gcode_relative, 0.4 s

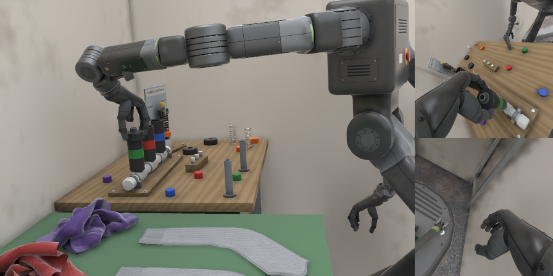R 59 -280 477, 0 0 -100, 100 0 0, 40, tips 15 20 124, 21 74 126, 4 75 125, -12 75 122, -28 77 109. L 525 405 954, 1 0 -100, 10 100 0, 48, tips 16 -14 124, 24 -76 126, 6 -77 126, -10 -43 56, -22 -42 50. Base. Camera -282 1353 1180, 51 -84 -20, -86 -51 -6

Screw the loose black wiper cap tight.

T1 G91 G1 X0.0 Y0.0 Z0.0 A0.0 B0.0 C0.0 S39.7
T2 G91 G1 X0.8 Y0.0 Z0.5 A0.2 B0.2 C13.7 S55.0
T2 M100 (thumb) -0.1 8.2 0.5
T2 M100 (index) 0.8 -7.3 0.6
T2 M100 (middle) 0.1 -7.3 0.8
